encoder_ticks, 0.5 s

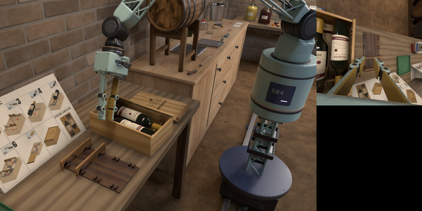R joints 48 56 82 47 37 13, 802 -632 175, 47 13 -87, 88 -17 45, 35. Torso joints 241. Camera 1475 -87 730, -78 -36 -52, -44 90 3
2592,2689,2981,2579,2470,2198,35,241

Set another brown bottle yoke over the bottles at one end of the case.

2609,2728,2975,2799,2437,2419,35,241
